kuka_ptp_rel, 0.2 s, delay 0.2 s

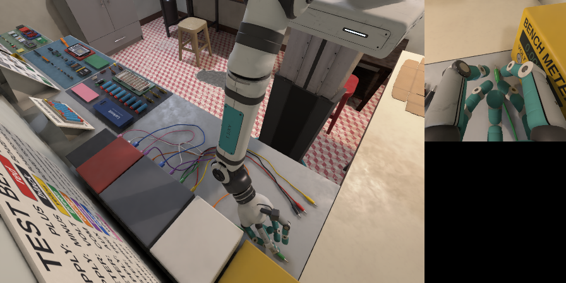R joints -9 84 84 -85 -52 158, 546 281 48, 6 81 -59, 55 -52 -66, 25, tips 0 -29 147, 27 -9 146, 7 9 146, 12 -17 93, -11 -4 146. Torso joints 940. Base. Camera 733 250 669, -40 -45 -80, -72 70 -3

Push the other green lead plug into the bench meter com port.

PTP_REL {A1 -0.16, A2 2.72, A3 -3.84, A4 -1.25, A5 -0.35, A6 0.92}
